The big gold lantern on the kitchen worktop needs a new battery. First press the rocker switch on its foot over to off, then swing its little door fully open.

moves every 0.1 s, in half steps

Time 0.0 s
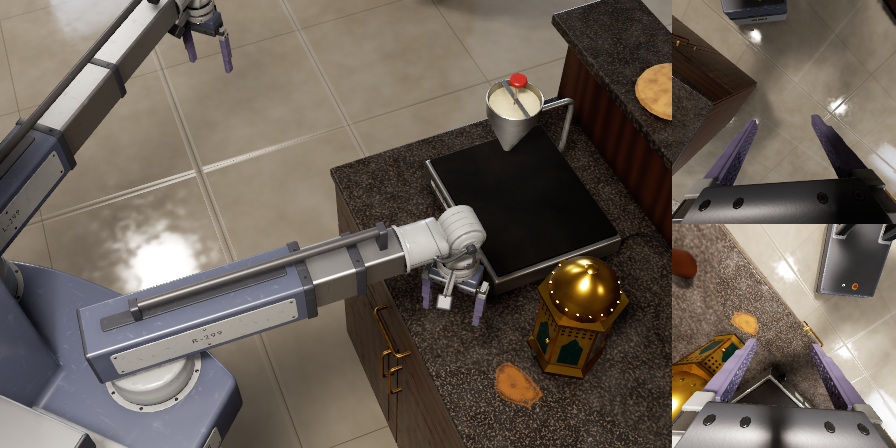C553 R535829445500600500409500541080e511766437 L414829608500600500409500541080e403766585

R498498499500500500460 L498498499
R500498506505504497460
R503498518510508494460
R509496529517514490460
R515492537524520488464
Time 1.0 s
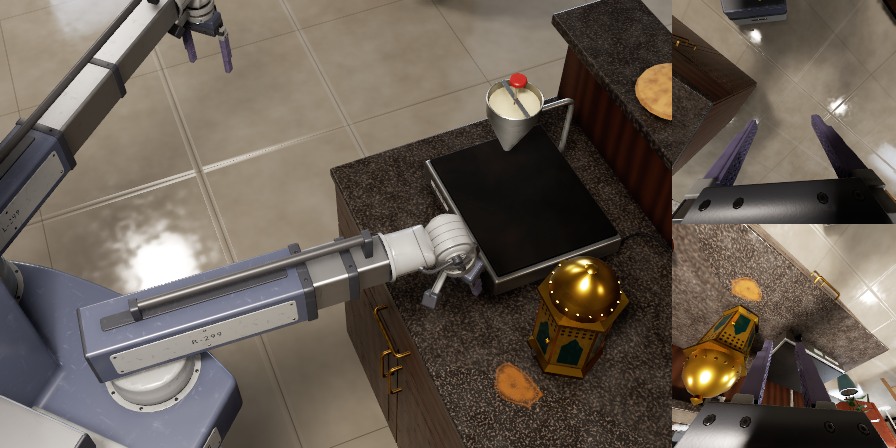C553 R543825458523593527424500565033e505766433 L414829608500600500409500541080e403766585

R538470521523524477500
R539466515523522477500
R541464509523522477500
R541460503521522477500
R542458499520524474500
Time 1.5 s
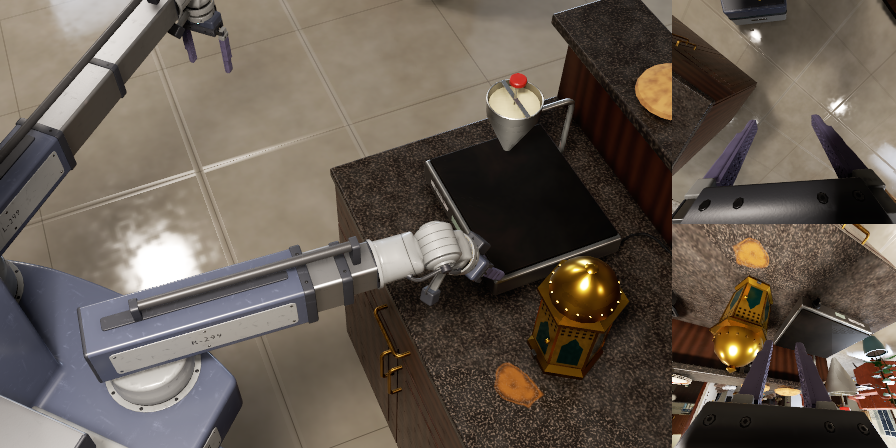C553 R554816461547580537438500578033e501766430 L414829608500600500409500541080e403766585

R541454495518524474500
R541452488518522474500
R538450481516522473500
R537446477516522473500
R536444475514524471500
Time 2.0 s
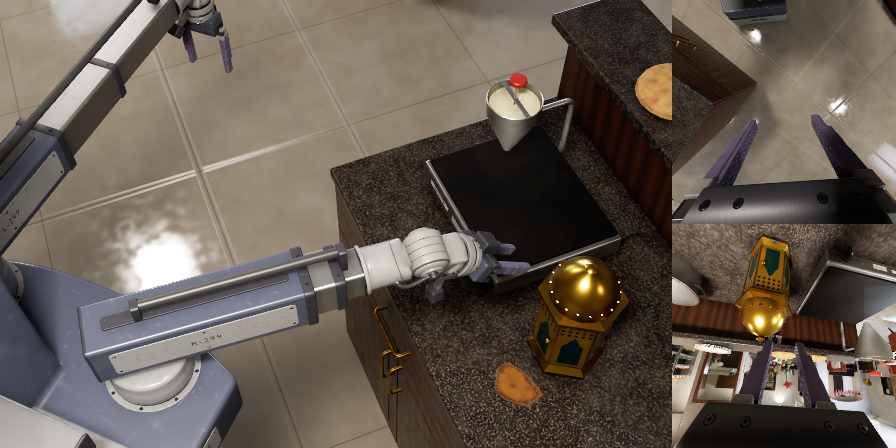C553 R564805457570561536455500589033e496766428 L414829608500600500409500541080e403766585

R534440468512524470500
R527444468511520474500
R521452470508516477500
R512468480504512485500
R505482491502506492500
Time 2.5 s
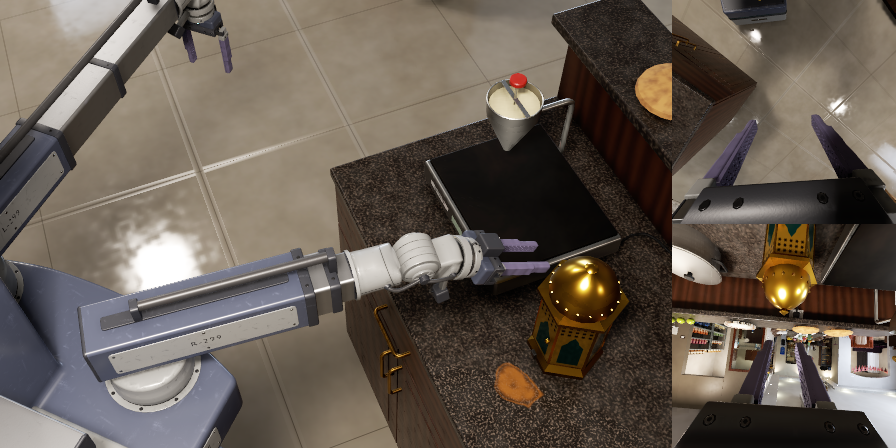C553 R570794450585545528468500595033e493766426 L414829608500600500409500541080e403766585

hold
hold
hold
hold
R498498499
R496498499
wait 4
R500502500 L500502500
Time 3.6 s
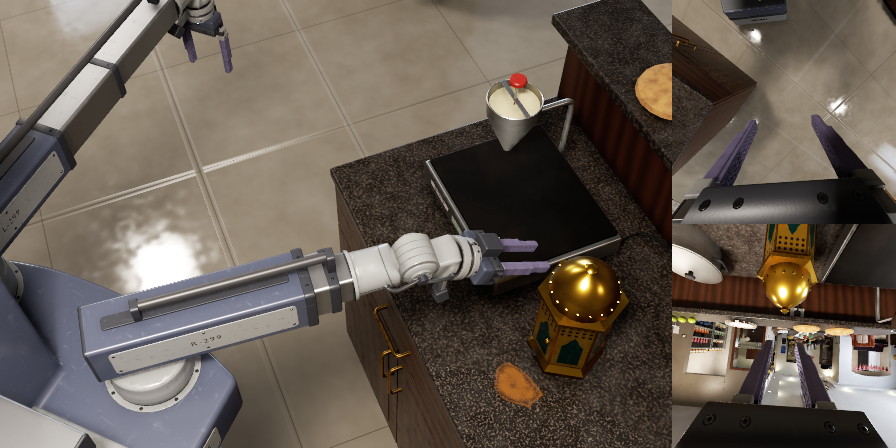C553 R570794450585544528468500595033e492766426 L414829608500600500409500541080e403766585

R500510500e500512500 L500510500e500512500
R498518499e500520500 L500518500e500520500
R498526499e498528499 L498526499e500528500
R498532499e500536500 L498534499e500536500
R498540499e500542500 L498542499e500542500
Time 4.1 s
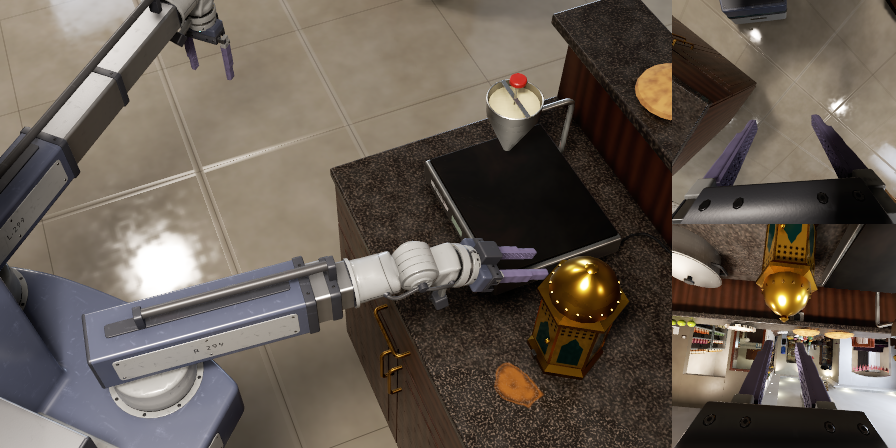C553 R570800450585544528468500595033e492771426 L414835608500600500409500541080e403771585

R498548499e502546501 L498548499e500546500
R500554500e504548501 L498554499e500548500
R500558500e504548501 L500558500e500548500
R498554499e502548501 L500558500e500548500
R498552499e500548500 L500560500e500548500
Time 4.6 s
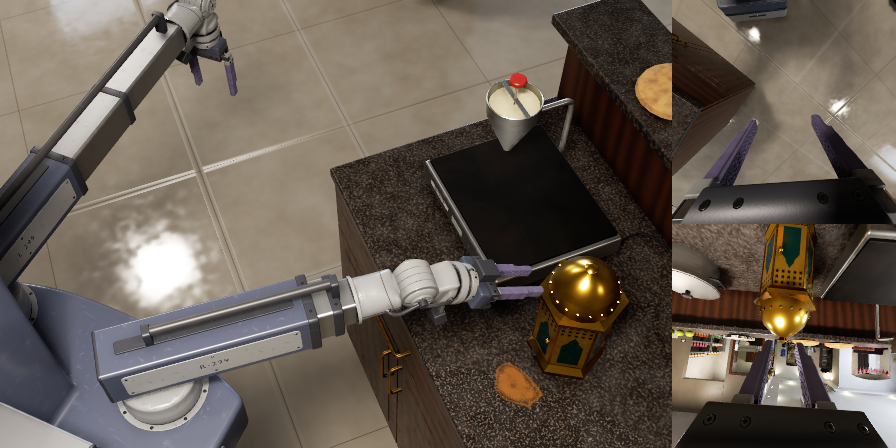C553 R570814450584546528468500595033e493784426 L414848608500600500409500541080e403784585

R498552499e502546501 L498560499e500546500
R498552499e502548501 L498560499e500548500
R498550499e500546500 L498558499e500546500
R500548500e500546500 L498558499e500546500
R500550500e502548501 L498558499e500548500
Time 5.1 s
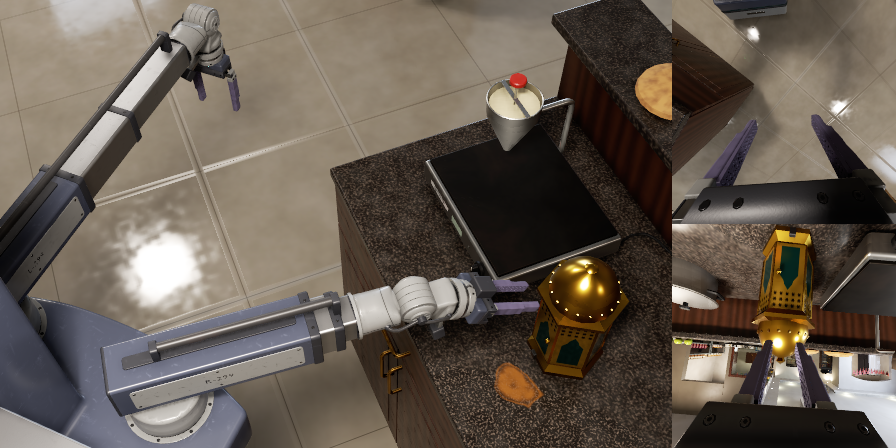C553 R570826450584546528468500595033e493796426 L414860608500600500409500541080e403796585

R498550499e500548500 L500560500e500548500
R498550499e500548500 L500558500e500548500
R498550499e500546500 L500558500e500546500
R500552500e502546501 L498560499e500546500
R498552499e502548501 L498560499e500548500
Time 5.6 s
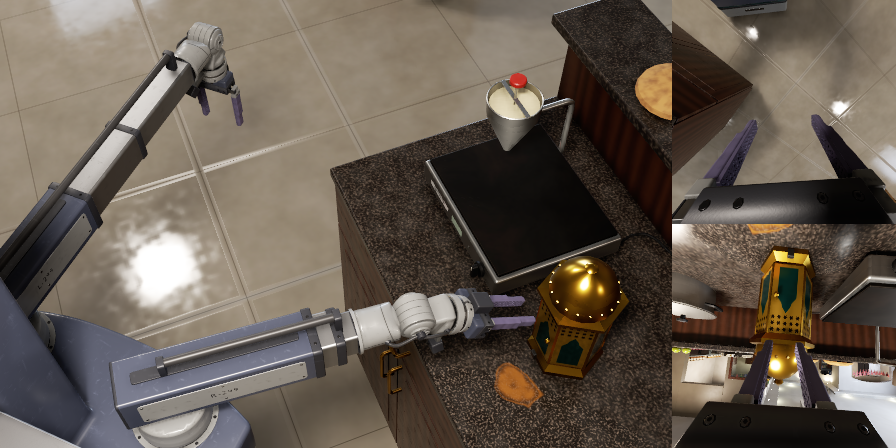C553 R570839450584546528468500595033e493809426 L414873608500600500409500541080e403809585

R498552499e502548501 L498560499e500548500
R498552499e500548500 L499560502e500548500
R500552500e502548501 L499560502e500548500
R500550500e500548500 L498560499e500548500
R498548499e500546500 L498558499e498546499
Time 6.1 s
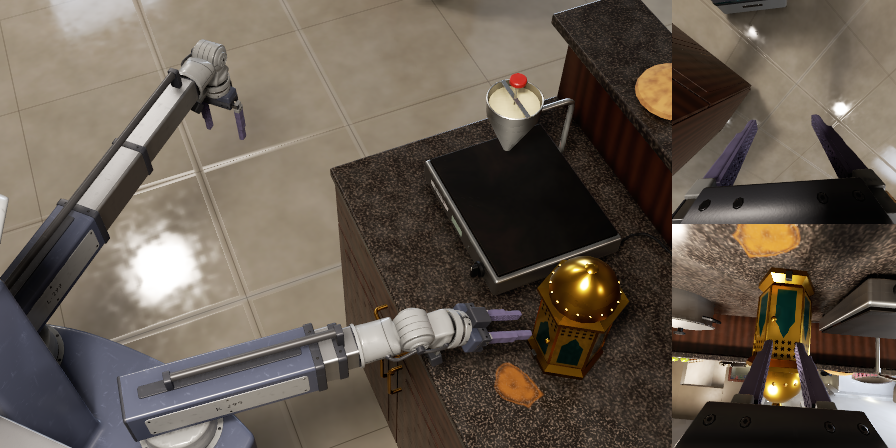C553 R570851450584546528468500595033e493821426 L414885608500600500409500541080e403821585

R498550499e500546500 L498560499e500546500
R498552499e502548501 L500560500e500548500
R500552500e502546501 L500560500e500546500
R500550500e500546500 L500558500e500546500
R498550499e500548500 L498560499e500548500
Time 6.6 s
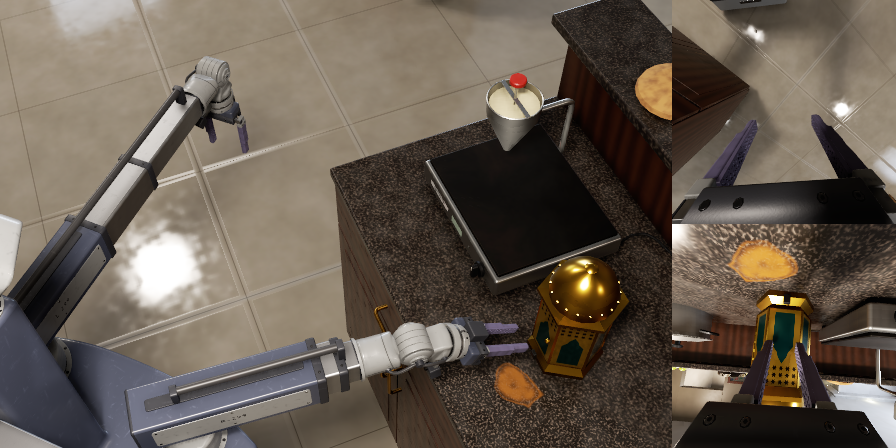C553 R570864450584546528468500595033e493834426 L414898608500600500409500541080e403834585

R498550499e500548500 L498560499e500548500
R498550499e500548500 L498558499e500548500
R500548500e500546500 L500556500e500546500
R500542500e498546499 L500550500e500546500
R498536499e496544499 L500542500e500544500
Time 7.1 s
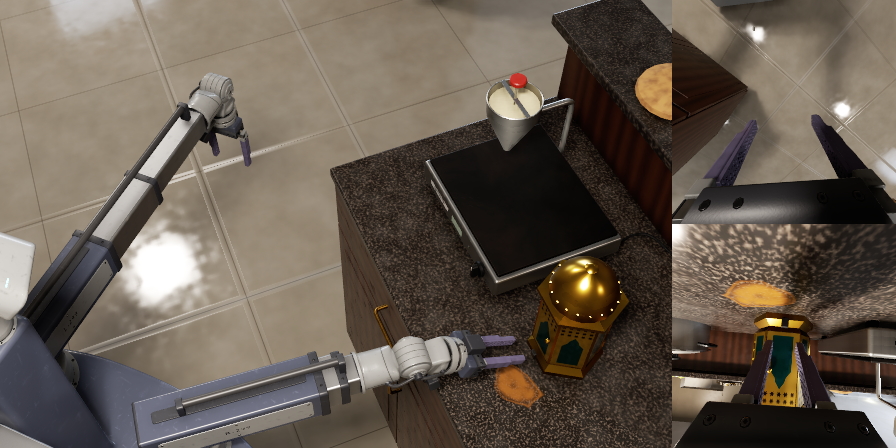C553 R570876450585545528468500595033e493846426 L414910608500600500409500541080e403846585

R498528499e496534499 L498532499e500534500
R498518499e498522499 L498520499e500522500
R500508500e500510500 L498508499e500510500
hold
L500498500
hold
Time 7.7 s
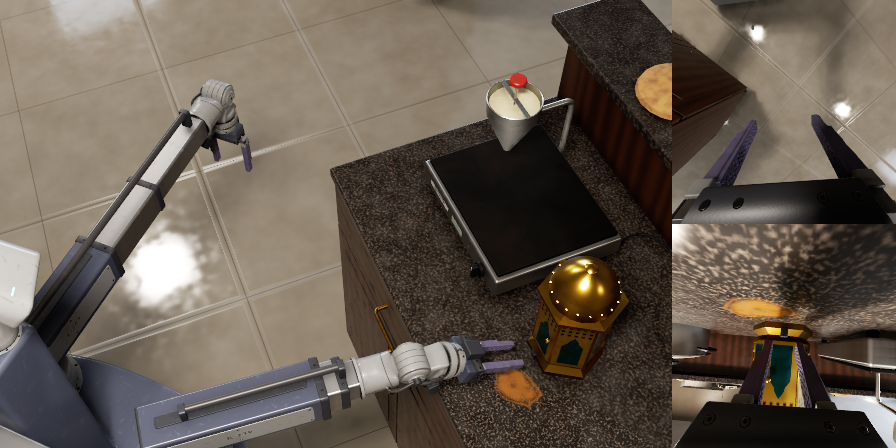C553 R570879450585544528468500595033e492851426 L414914608500600500409500541080e403851585

R498498499
hold
R500498500500500500468
R512498503
R525500509
R532500511
R532500511499500502500
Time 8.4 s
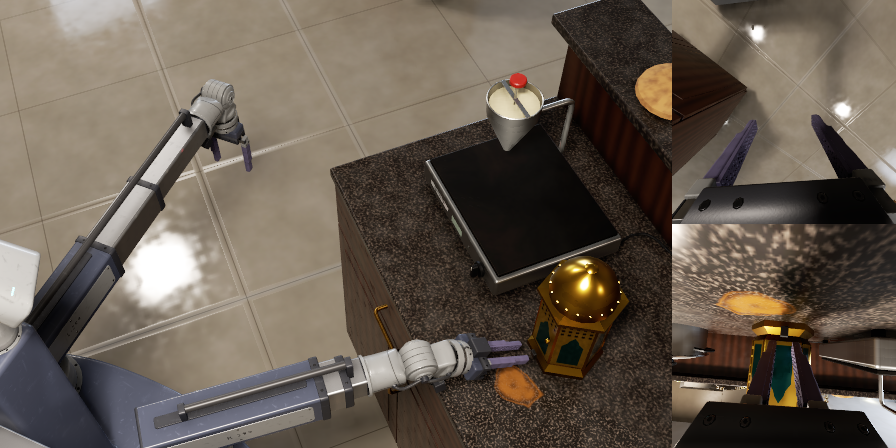C553 R574880451585545528468500595017e497851427 L414914608500600500409500541080e403851585

R528500510
R523500508
R519500507
R515502504499500502500
R514504504
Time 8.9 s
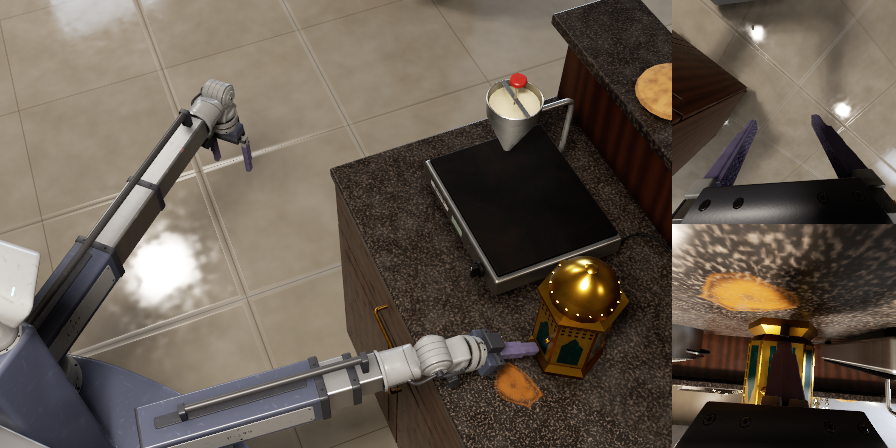C553 R580880454584546528468500595000e503851429 L414914608500600500409500541080e403851585

R510504503499500504500
R507510504498500506500
R509516505495500509500
R512518503495500509500
R514524504497500512500
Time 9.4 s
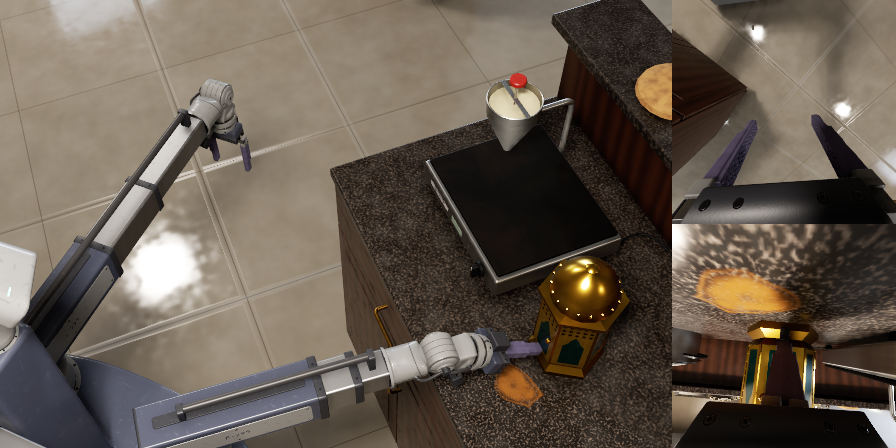C553 R581882454582550527468501595000e506851430 L413914608500600500409500541080e403851585

R514524504
R514526504497500510500
hold
hold
R505510504499500502500
R494494498502500494524
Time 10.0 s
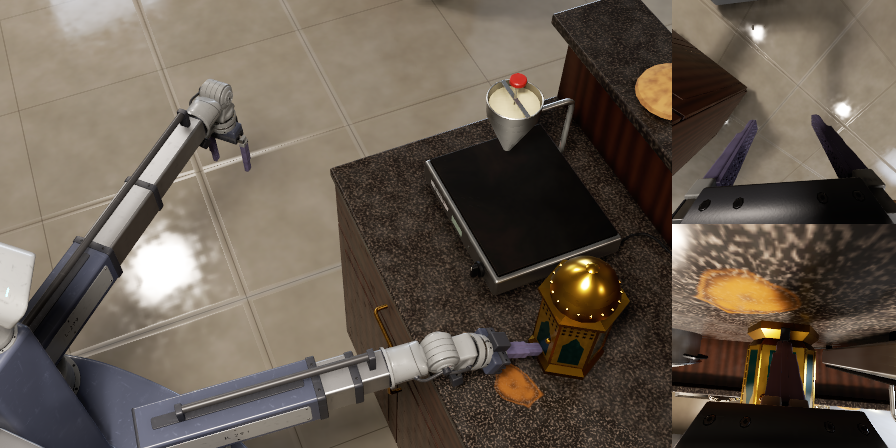C553 R581882454583549527469500595000e506851430 L413914608500600500409500541080e403851585

R483482495505498491500
R470472490505498489500
R458466486504500486500
R456466486504500485500
R470474490
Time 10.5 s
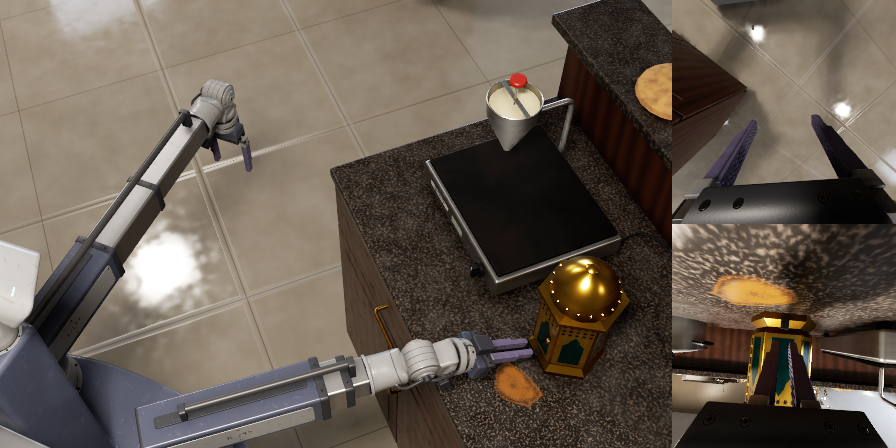C553 R574876452587539530468500595017e495851427 L414914608500600500409500541080e403851585

hold
R498496499501500498500
hold
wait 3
R498496499 L498496499
R498488499e499490502 L498488499e500490500
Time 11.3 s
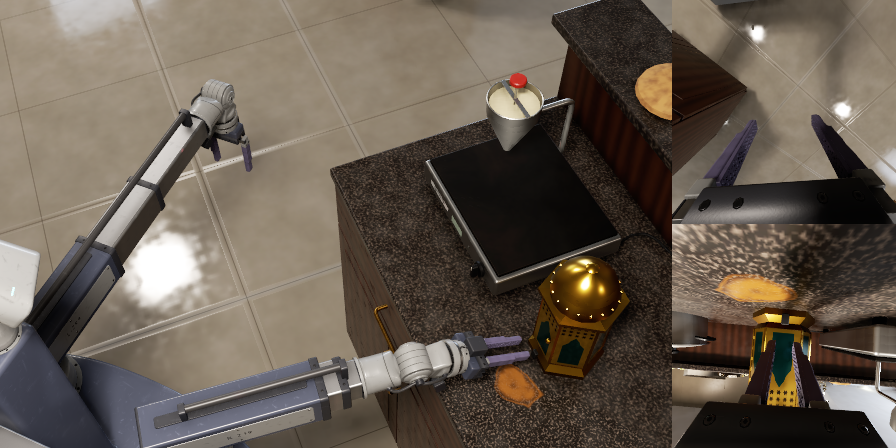C553 R573874451588537530468500595024e493851426 L414914608500600500409500541080e403851585

R500474500e499476502 L498476499e500476500
R500462500e499464502 L500462500e500464500
R500450500e499456502 L500450500e500456500
R498440499e496452499 L500440500e500452500
R498438499e496452499 L498438499e500452500
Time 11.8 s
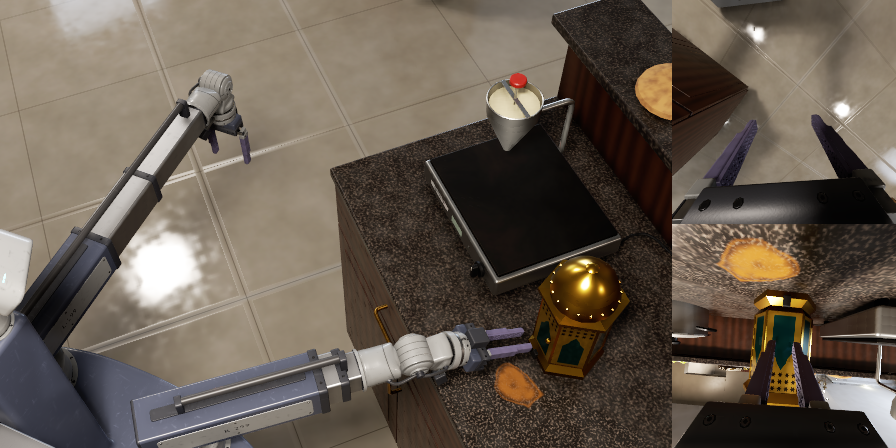C553 R573865451588536530468500595024e493842426 L414905608500600500409500541080e403842585

R498440499e498452499 L498436499e500452500
R500446500e499454502 L498440499e500454500
R500446500e499454502 L500438500e500454500
R498446499e499454502 L500438500e500454500
R498448499e498454499 L500440500e500454500
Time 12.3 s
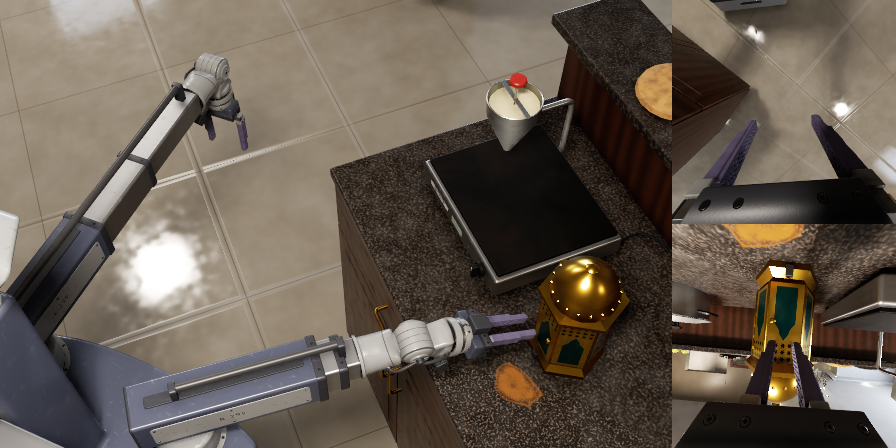C553 R573852451589535530468500595024e493830426 L414893608500600500409500541080e403830585

R498446499e500454500 L498438499e500454500
R500444500e500454500 L498436499e500454500
R498444499e498452499 L498436499e500452500
R498446499e499454502 L500438500e500454500
R498448499e499454502 L500440500e500454500
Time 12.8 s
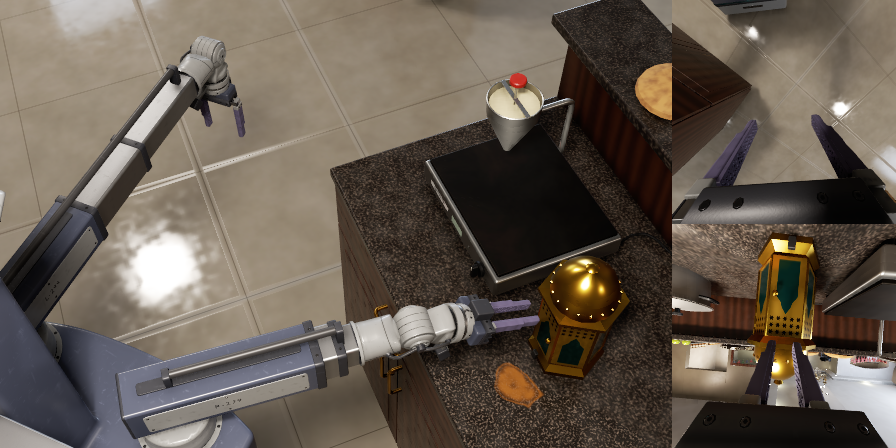C553 R573840451589535530468500595024e493817426 L414880608500600500409500541080e403817585

R500446500e499454502 L500438500e500454500
R500450500e502452501 L498442499e500452500
R498458499e504454501 L498452499e500454500
R498472499e501468502 L498466499e500468500
R498486499e501486502 Le500486500
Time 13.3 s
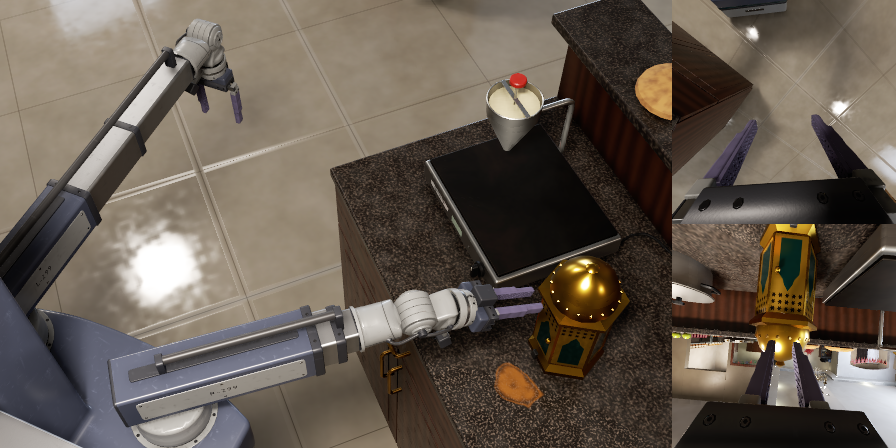C553 R573829451588537530468500595024e493806426 L414869608500600500409500541080e403806585

Re499498502 L500496500
hold
hold
hold
R501520496497502512500
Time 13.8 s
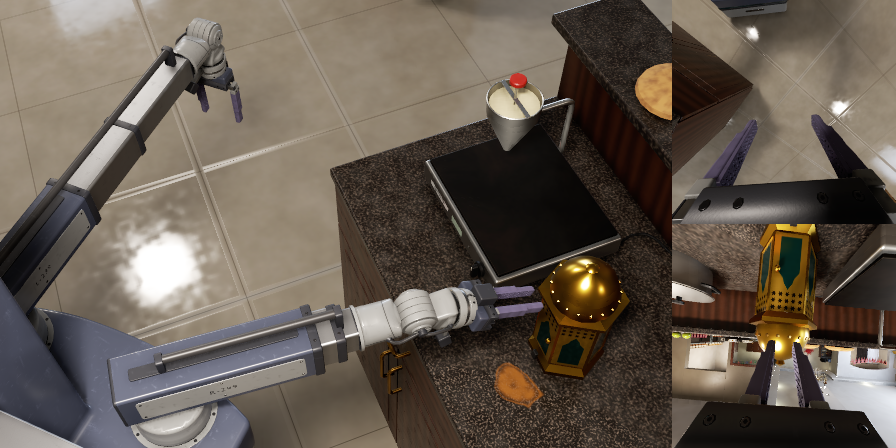C553 R573829451588537530468500595024e493806426 L414869608500600500409500541080e403806585

R504544495492500523500
R506560493490500530500
R506564493489500532500
R506564493489500534500
R506562493489500534500
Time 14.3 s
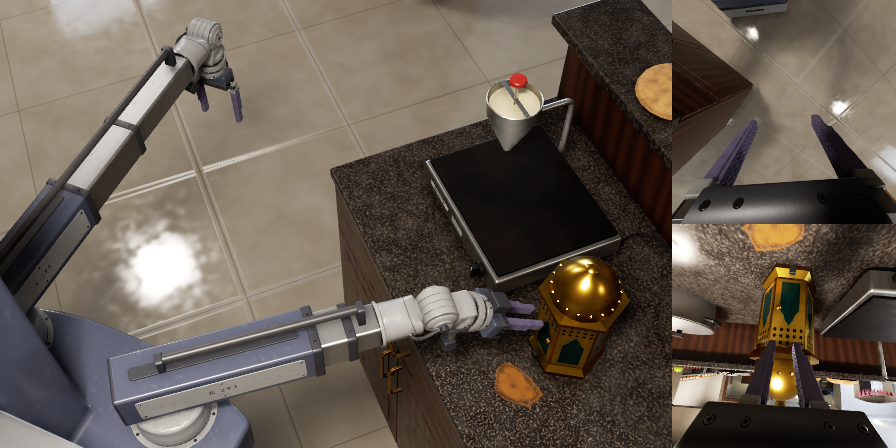C553 R574844449575562525468500595024e502806427 L414868608500600500409500541080e403806585

R508560494489500534500
R508556494488500536500
R510552494489500534500
R512548495489500534500
R512544495489500534500
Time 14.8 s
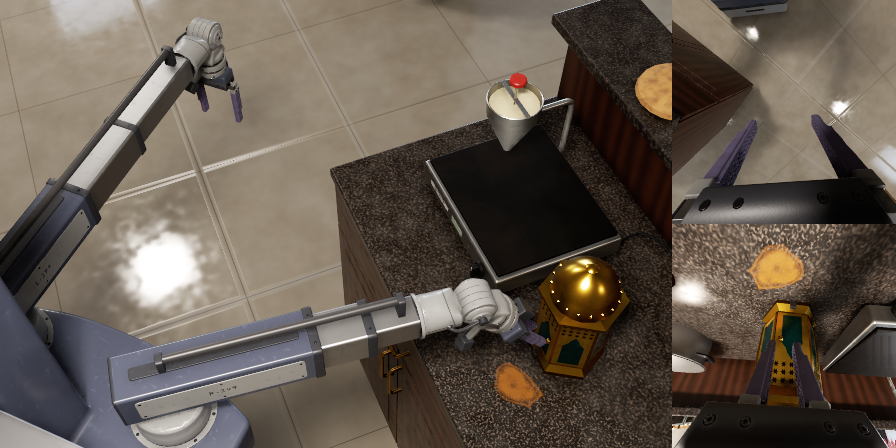C553 R577858448552583518468500595024e518806430 L414868608500600500409500541080e403806585

R512538495489500534500
R509530496490500530500
R509520496492500523500
R504510499496500514500
hold
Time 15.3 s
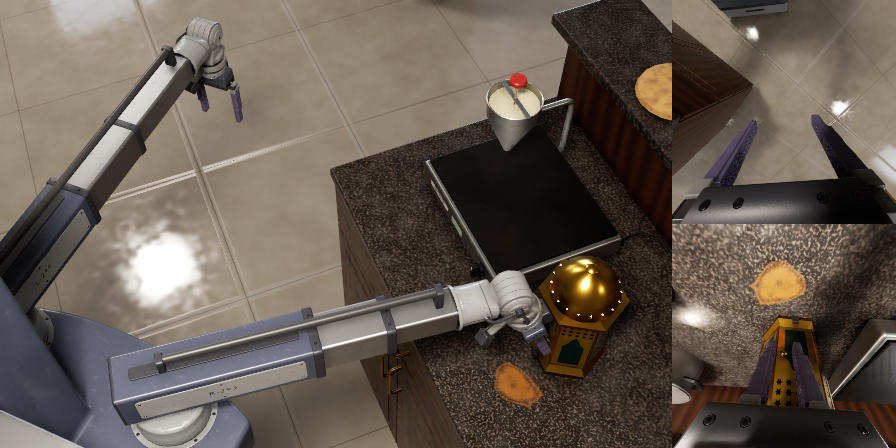C553 R580864447534593512468500595024e533806434 L414868608500600500409500541080e403806585

hold
hold
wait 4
R505500504499500504500
R513504506498502506500
R515504506496502507500
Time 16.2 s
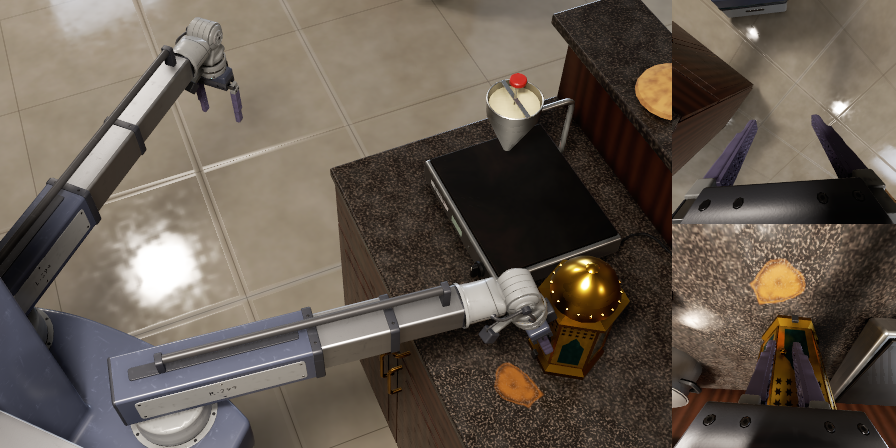C553 R581865448532594511469500595024e536806435 L414868608500600500409500541080e403806585

R508502502
R502500501499500502500
hold
hold
R498498499500500500476
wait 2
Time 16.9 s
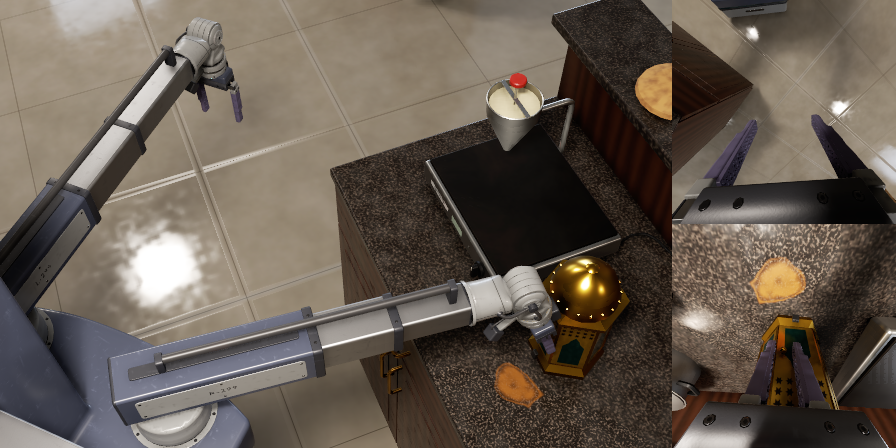C553 R582865448530595510469500595024e539806436 L414868608500600500409500541080e403806585

hold
hold
hold
hold
R496500499499500504500
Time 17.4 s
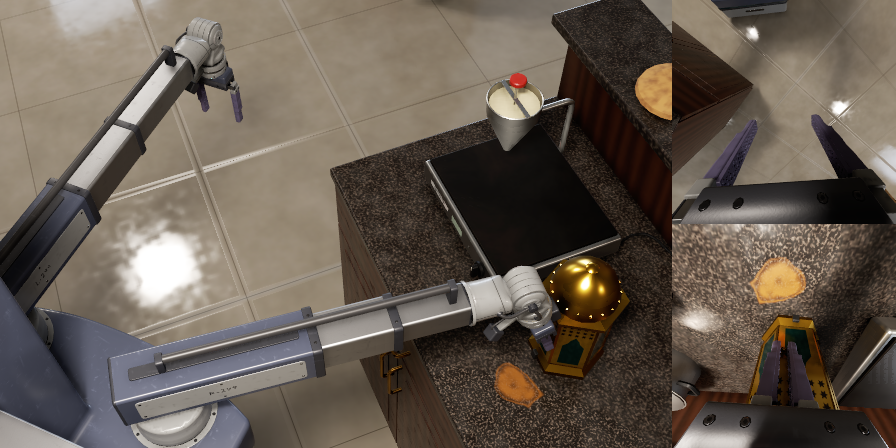C553 R582865448530595510469500595010e539806436 L414868608500600500409500541080e403806585

R492502498498500508500
R488504497497502510500
R486506496497504510500
R482508497497510510500
R482508497497518512500
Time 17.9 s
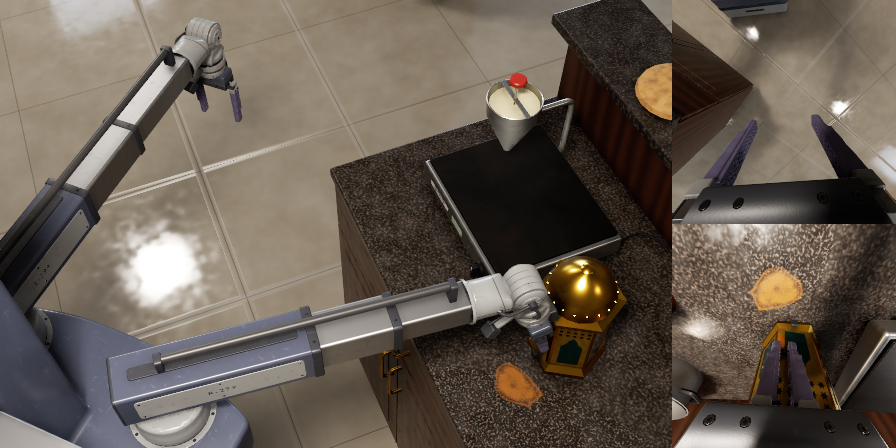C553 R579866448526596507473500596010e539805437 L414868608500600500409500541080e403805585

R485506500497528510500
R489504501498534506500
R496504501499524504500 L502500501
hold
R504502499499504502500
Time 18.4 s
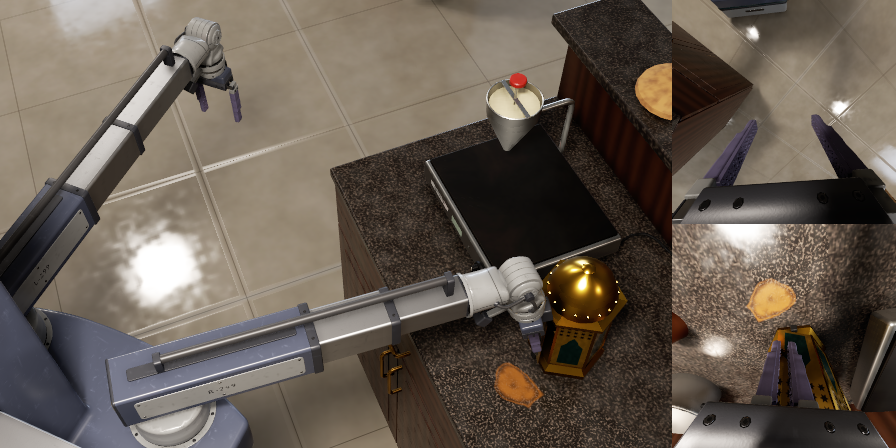C553 R577866448524597502491500600010e538806440 L413868608500600500409500541080e403806585

hold
hold
hold
R498500501502514499500
R493498504504528493500
R488494507503536490500
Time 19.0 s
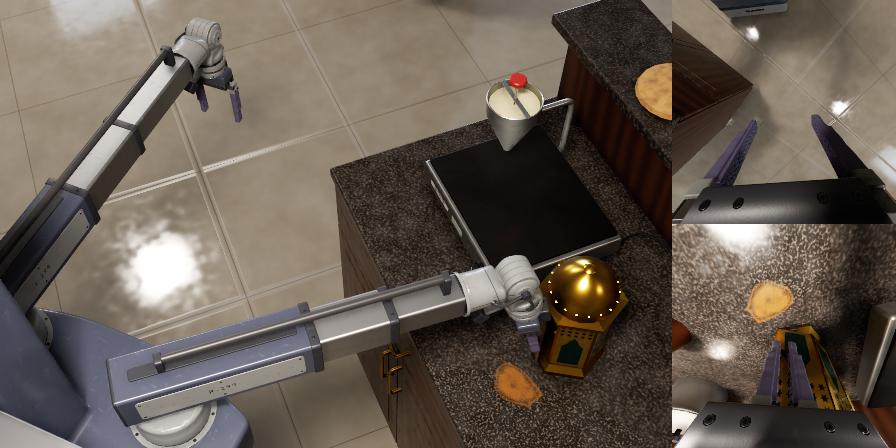C553 R576866448526597501500499600010e536806441 L414868608500600500409500541080e403806585

R483494508502538492500
R481494509504540495500
R481494509503540497500
R480494511503540497500
R482496512503540497500
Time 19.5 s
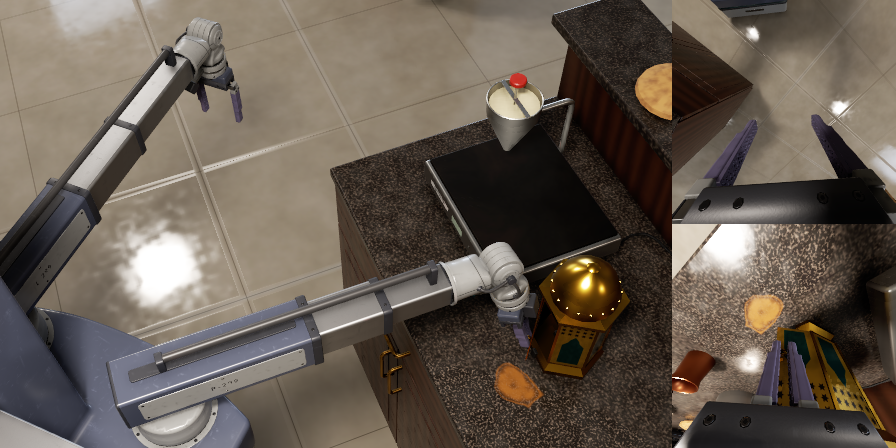C553 R572866451528596493534497594010e531806447 L414868608500600500409500541080e403806585

R482496512502540499500
R484496512502540499500
R486496515502542499500
R487496517503540497500
R487498517503542497500
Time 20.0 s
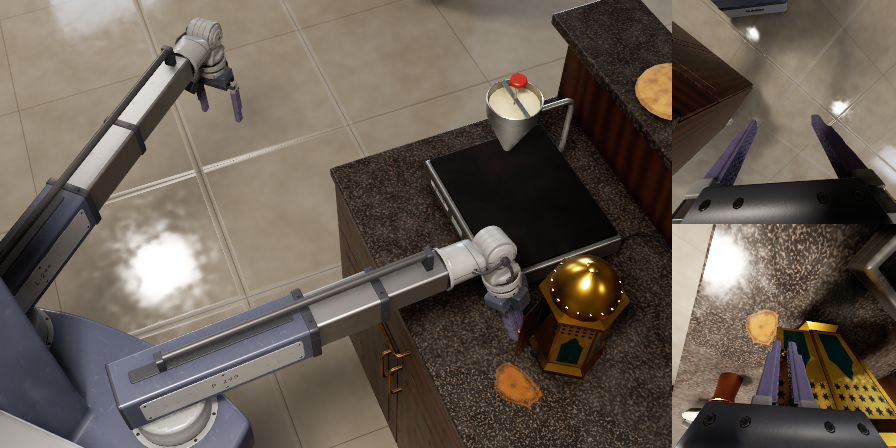C553 R569866454525595484565495575010e530806454 L414868608500600500409500541080e403806585

R489498516502540499500
R491498518502540499500
R491498516502540499500
R493498519503542497500
R495498519501542496500
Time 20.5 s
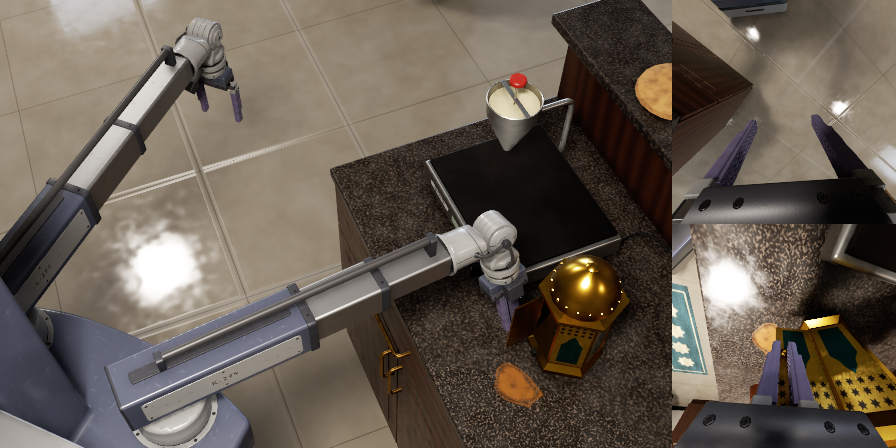C553 R567866459520596478588493547010e532806461 L414868608500600500409500541080e403806585

R497498520501542496500
R497498518501542498500
R499498518501540498500
R501498519501540496500
R502498515501534496500
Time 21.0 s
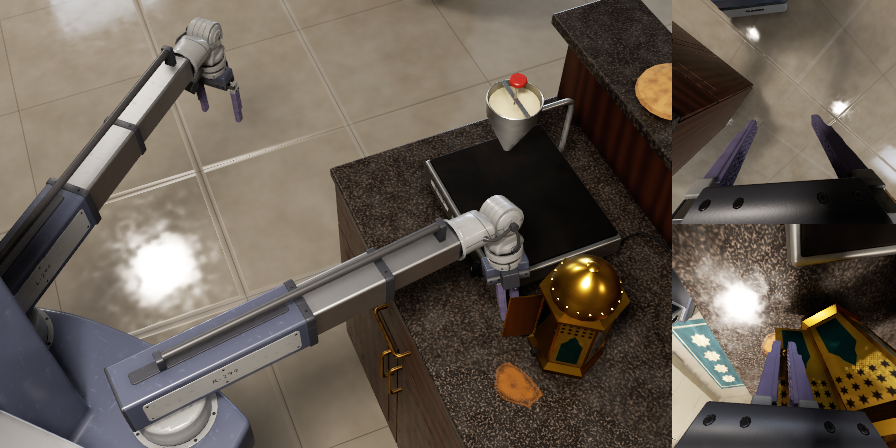C553 R566866464513595473599490513010e536806469 L414868608500600500409500541080e403806585

R502498509501524498500
R501498504500512500500
R499498502500504500500
hold
hold
R499498498500500500514
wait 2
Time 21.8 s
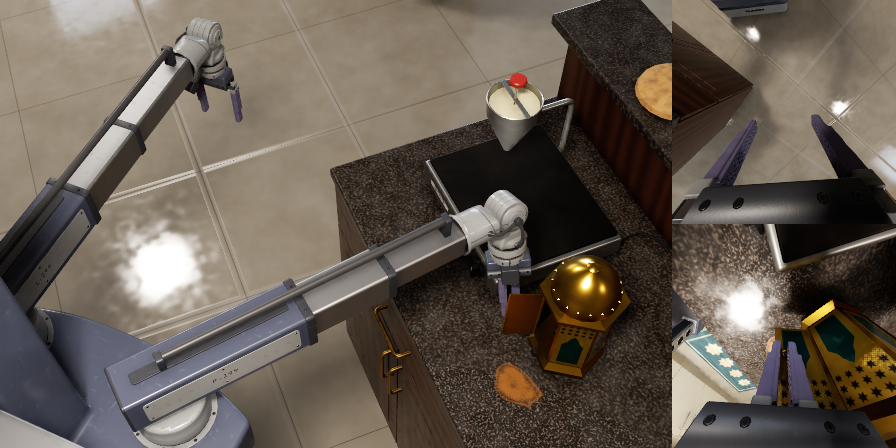C553 R567866465510595472599490501010e538806471 L414868608500600500409500541080e403806585

hold
hold
hold
hold
hold
R498496508498500499504
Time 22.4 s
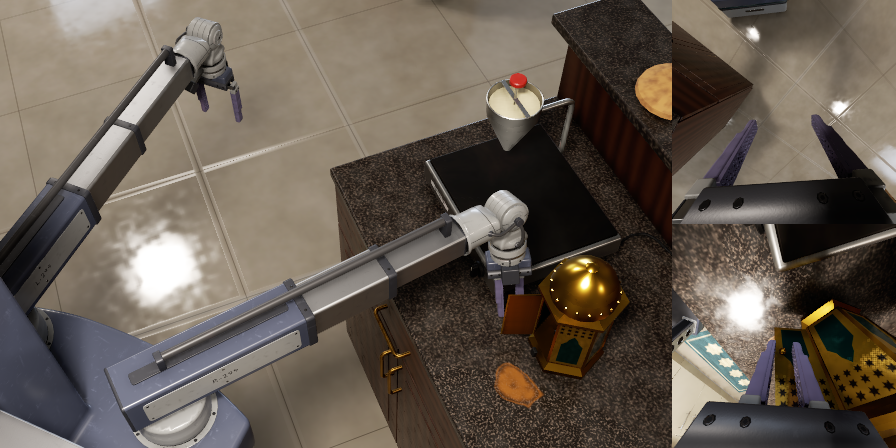C553 R567866465510595472599490501024e538806471 L414868608500600500409500541080e403806585

R500496521496500499500
R499490535491500495540
R494484546484498491540
R484478550478494490540
R478472550475490487535
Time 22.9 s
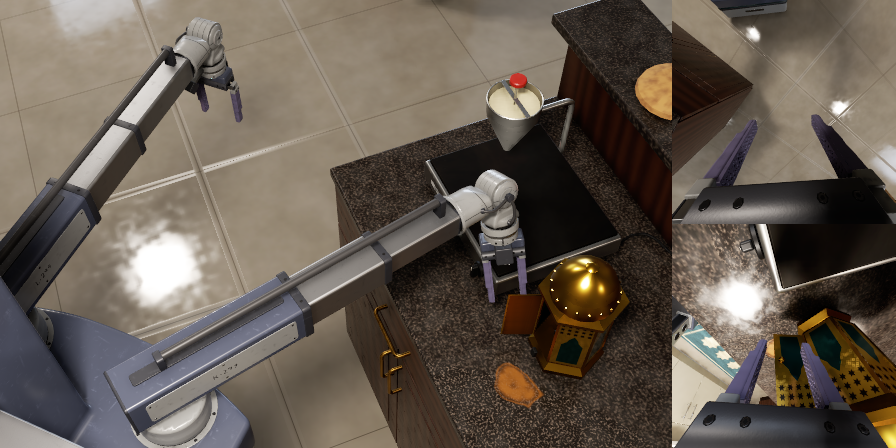C553 R566863474515591462599485504054e535806484 L414868608500600500409500541080e403806585

R473468545475488485500
R466464540474486482500
R463462537476484483500
R464464532479486484500
R473472522485490488500
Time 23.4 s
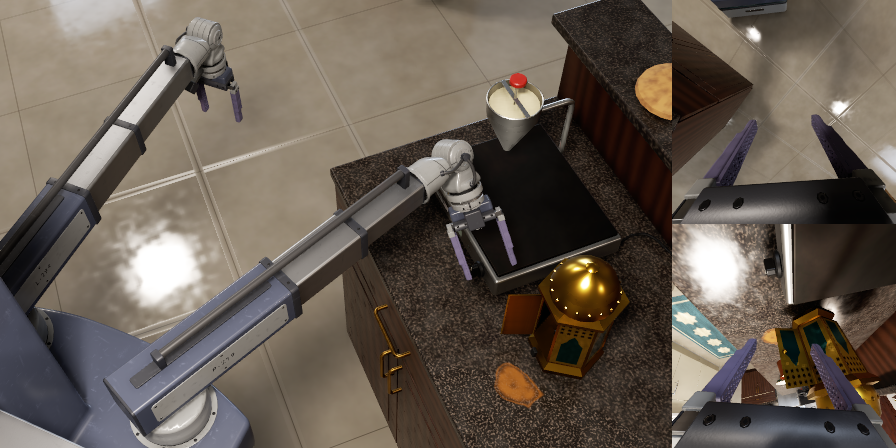C553 R558855484533578447594474520080e519806500 L414868608500600500409500541080e403806585

R487484511
R495494503499498498500
hold
R499498498
hold
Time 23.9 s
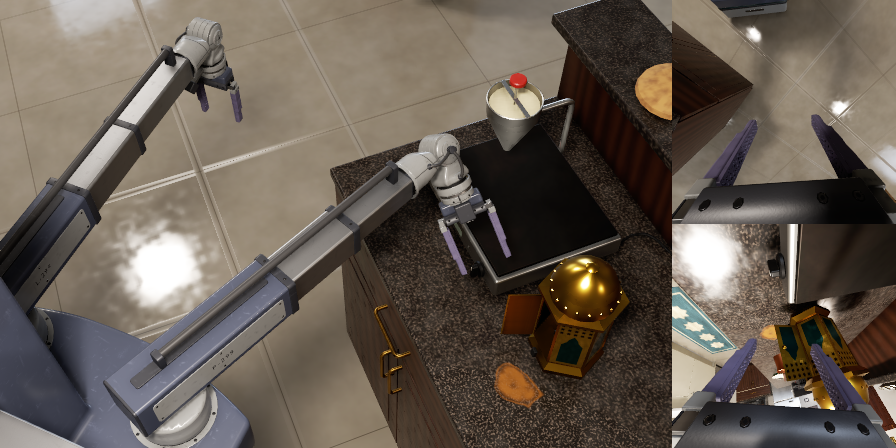C553 R556853486537576446593472523080e515806502 L414868608500600500409500541080e403806585

hold
hold
hold
hold
hold
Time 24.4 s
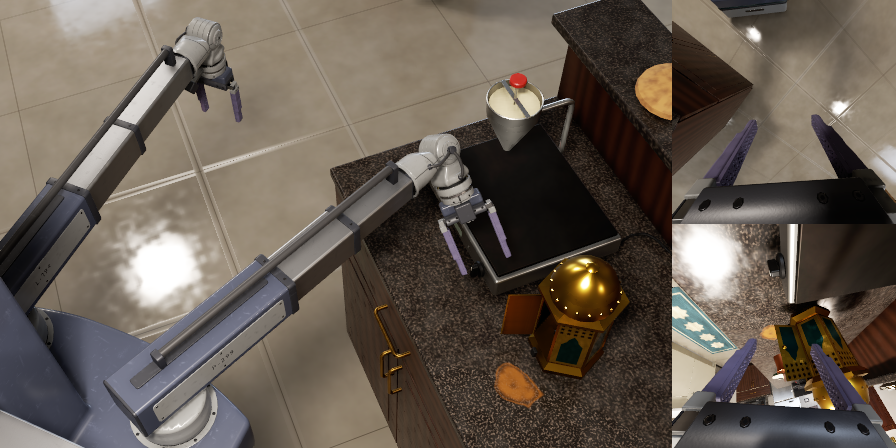C553 R556853486536576446593472523080e515806502 L414868608500600500409500541080e403806585

hold
hold
hold
hold
hold
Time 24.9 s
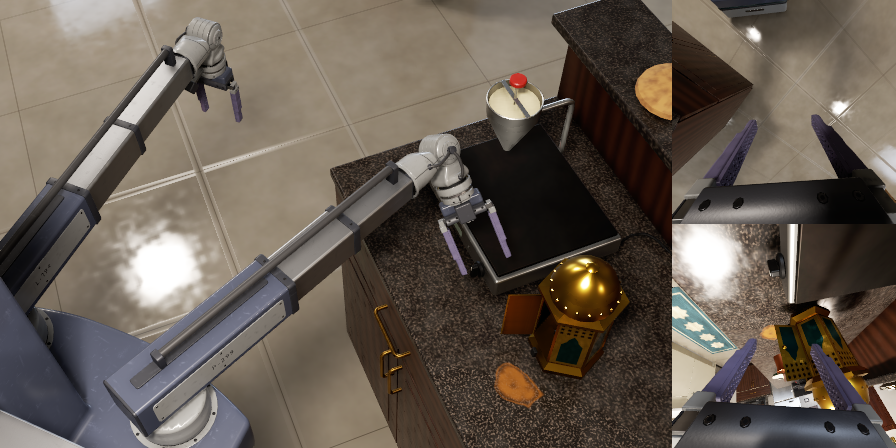C553 R556853486536576446593472523080e515806502 L414868608500600500409500541080e403806585

done
